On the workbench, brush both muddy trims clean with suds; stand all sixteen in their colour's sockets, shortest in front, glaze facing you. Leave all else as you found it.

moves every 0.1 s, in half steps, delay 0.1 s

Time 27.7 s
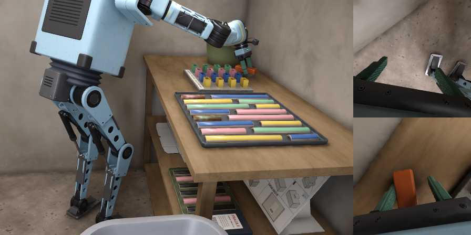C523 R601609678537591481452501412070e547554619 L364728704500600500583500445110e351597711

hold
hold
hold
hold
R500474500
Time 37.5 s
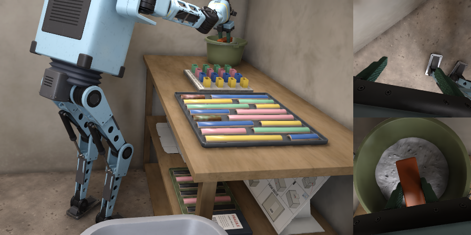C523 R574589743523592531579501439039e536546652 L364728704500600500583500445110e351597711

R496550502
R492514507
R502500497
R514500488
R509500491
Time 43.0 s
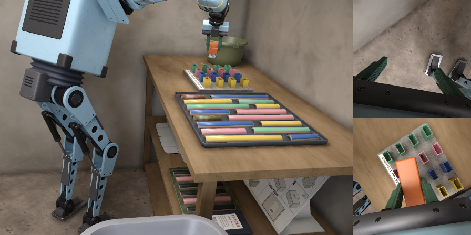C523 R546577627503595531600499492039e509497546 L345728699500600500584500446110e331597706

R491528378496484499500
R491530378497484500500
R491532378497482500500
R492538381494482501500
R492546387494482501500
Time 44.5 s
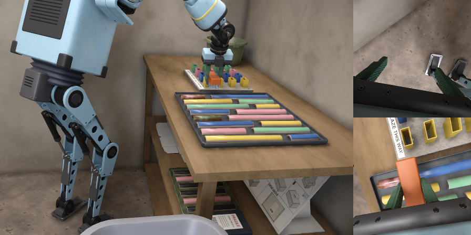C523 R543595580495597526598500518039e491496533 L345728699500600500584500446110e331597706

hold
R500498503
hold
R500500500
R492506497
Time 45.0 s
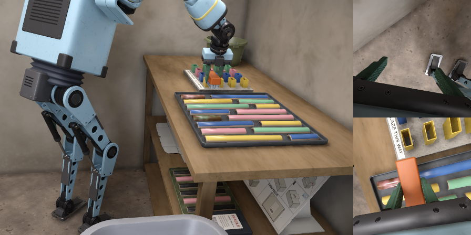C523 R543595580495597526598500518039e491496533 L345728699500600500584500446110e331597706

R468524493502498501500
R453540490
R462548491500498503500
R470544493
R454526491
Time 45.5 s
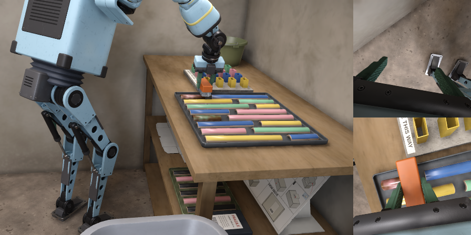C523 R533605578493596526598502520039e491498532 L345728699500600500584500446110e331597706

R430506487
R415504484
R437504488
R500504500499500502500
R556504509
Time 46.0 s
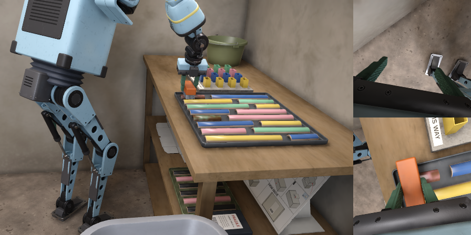C523 R520605576494596527598501519039e484493531 L344728699500600500584500446110e331597706

R582502514
R566502512
R502504501
R446504489
R420504483
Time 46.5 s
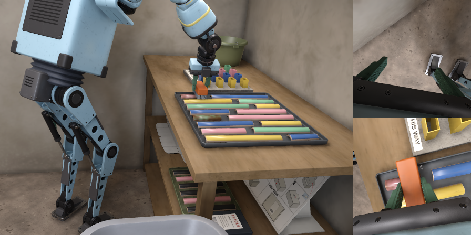C523 R526605577494596526598501519039e487495531 L345728699500600500584500446110e331597706

R437504488
R498504499
R556504509
R582502517
R565502514
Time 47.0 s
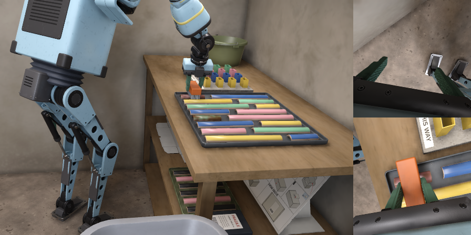C523 R529605577493596526598502520039e488496532 L345728699500600500584500446110e331597706

R502504501
R446504489
R419504482
R438504486
R500504500
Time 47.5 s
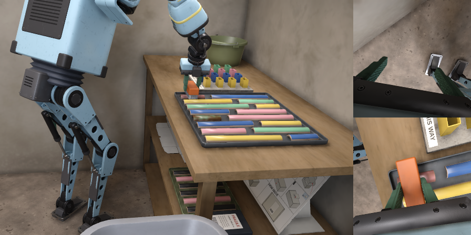C523 R519605575494596527598501519039e483492531 L345728699500600500584500446110e331597706

R557504510
R582502514
R563502512
R502504501
R446504489
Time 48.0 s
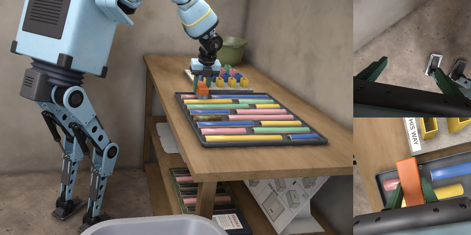C523 R530605578494596526598501520039e489496532 L345728699500600500584500446110e331597706

R420504483
R438504486
R500504500
R556504512
R581502516
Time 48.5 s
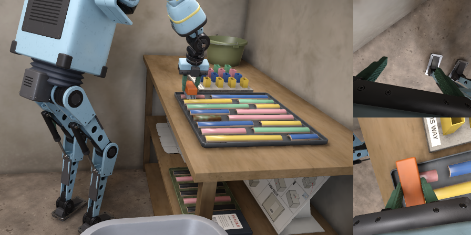C523 R524605576493596526598501520039e486494531 L344728699500600500584500446110e331597706

R564502511
R503504500
R446504489
R420504483
R437504488
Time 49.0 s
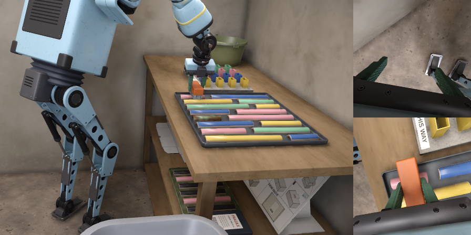C523 R522605576494596526598501519039e485493531 L345728699500600500584500446110e331597706

R500504500
R557504510
R581502516
R575502514
R544502508
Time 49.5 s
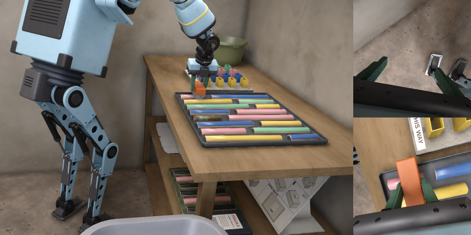C523 R532605578493596526598502520039e491497532 L345728699500600500584500446110e331597706

hold
hold
R468506493
R432508487
R415508484
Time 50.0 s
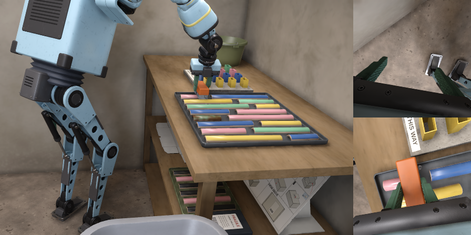C523 R527605577494596526598501519039e488495532 L345728699500600500584500446110e331597706

R426508485
R485508496
R547508508
R581508516
R581508516
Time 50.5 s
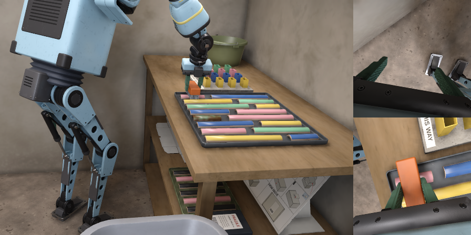C523 R528605577493596526598501520039e488495532 L344728699500600500584500445110e331597706

R550508510
hold
hold
R504508501
R505504496
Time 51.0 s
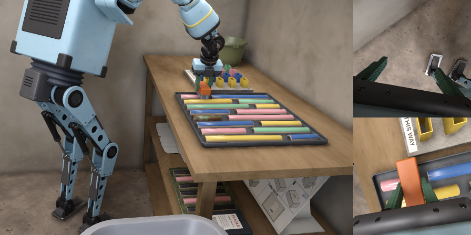C523 R533605578493596526598501520039e491498533 L345728699500600500584500446110e331597706

R510484483
R518464463
R527460430
R537472398501500498500
R542482381
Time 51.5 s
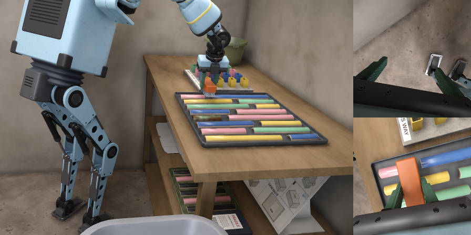C523 R540598563494596526598501520039e485498529 L345728699500600500584500446110e331597706

R543488380
R542492381498500499500
R537494388
R527496408
R519498434
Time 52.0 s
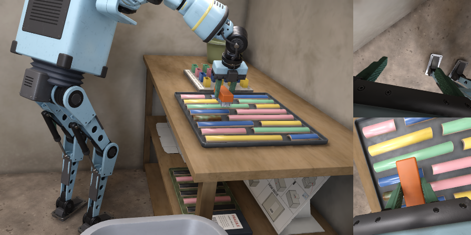C523 R550596533494596526598501520039e485507527 L345728699500600500584500446110e331597706

R509500464
R503500490
hold
hold
R477518490
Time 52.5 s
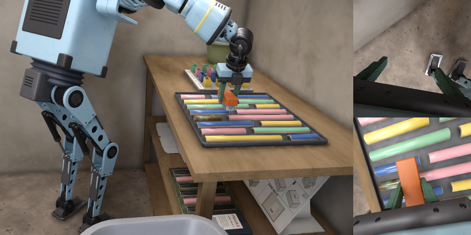C523 R551596528494596526598501520039e486509527 L345728699500600500584500446110e331597706

R456538485
R462546487497500500500e485506494
R476544492e497508498
R460528493500500500500e477500490
R434508488
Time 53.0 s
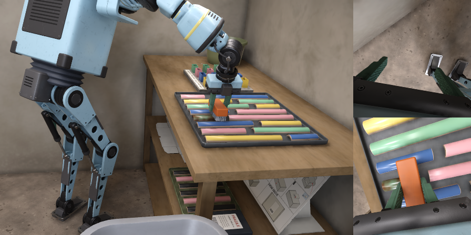C523 R542605525494597525598501520039e481510524 L345728699500600500584500446110e331597706

R415508484
R426508485
R484508495499500502500
R547508508
R581508516
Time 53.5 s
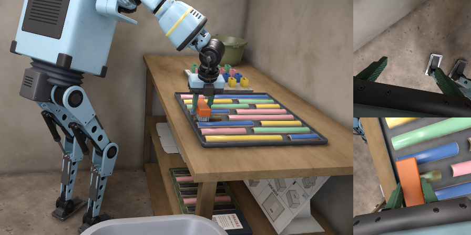C523 R533605523494597525598501519039e474508523 L344728699500600500584500445110e331597706

R574508515
R516508505
R456508492
R420508483
R426508485e449480492
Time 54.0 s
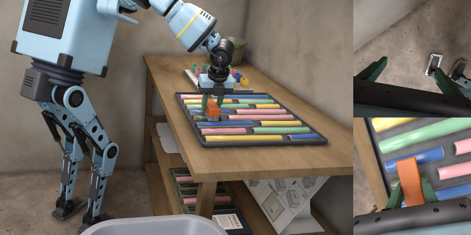C523 R533605523494597525598501519039e473508522 L345728699500600500584500446110e332597706

R485508496
R546508509
R581508516
R575508514
R516508505
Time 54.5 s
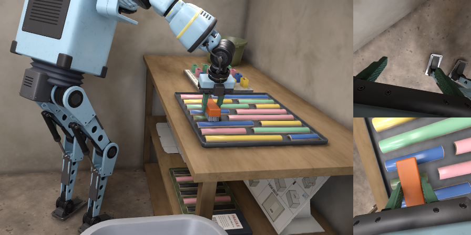C523 R541605525494597525598501520039e480510524 L345728699500600500584500446110e331597706

R453508492
R421508486
R426508485
R484508495
R547508508
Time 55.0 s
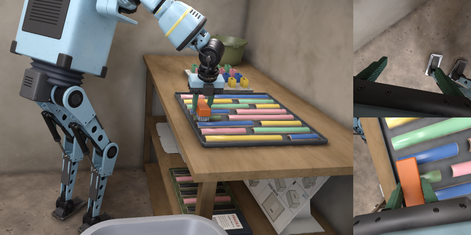C523 R529605523494597525598501519039e471507522 L344728699500600500584500445110e331597706

R581508516e566520515
R575508516e562518517
R516508505e515504504
R454508491e466488489
R420508483e441480486
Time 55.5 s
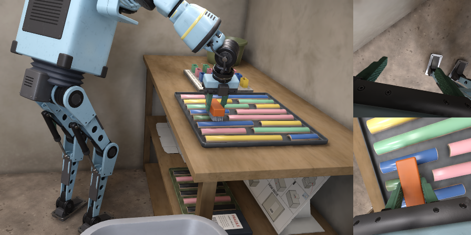C523 R537605524494597525598501519039e477509523 L345728699500600500584500446110e331597706

R426508485
R485508496
R547508508
R581508516
R574508515
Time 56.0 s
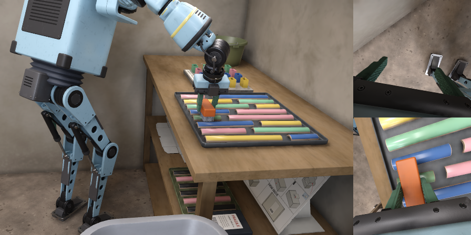C523 R538605524494597525598501520039e478509524 L345728699500600500584500446110e331597706

R516508505
R456508492
R420508483
R425508484
R484508498
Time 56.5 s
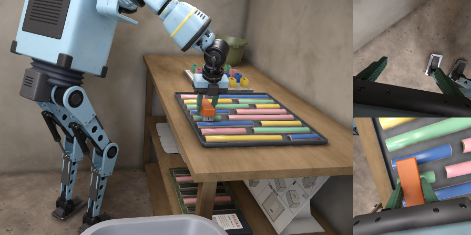C523 R529605523495597525598501519039e470507522 L344728699500600500584500446110e331597706

R547508510
R581508516e568520516
R581508516
R552506511
hold
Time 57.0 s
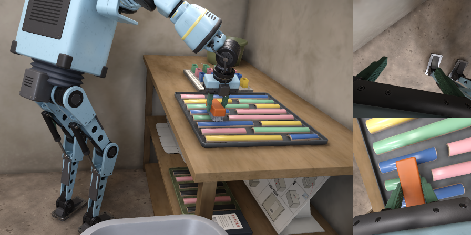C523 R544605526494597525598501520039e482511525 L345728699500600500584500445110e331597706

hold
hold
R503486500
R503464500
R500454500
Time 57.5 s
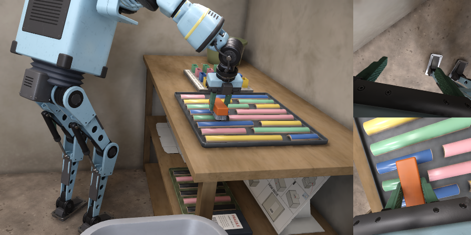C523 R544602526494597524598501519039e482509525 L345728699500600500584500446110e331597706

R497458500
R500474500
hold
hold
hold
